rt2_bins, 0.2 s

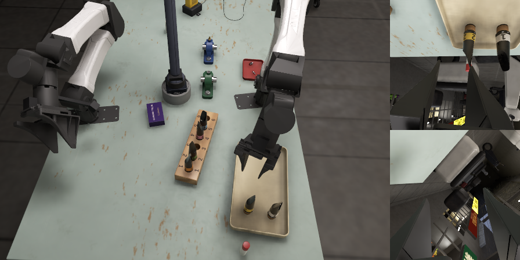R 271 -307 137, 90 1 -43, 26 79 56, 75. L 391 158 120, 50 -36 -79, 59 81 1, 40. Camera 722 -33 771, -59 8 -81, 13 99 1

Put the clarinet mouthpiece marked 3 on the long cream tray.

0 128 128 128 128 128 128 0 100 106 136 129 128 143 119
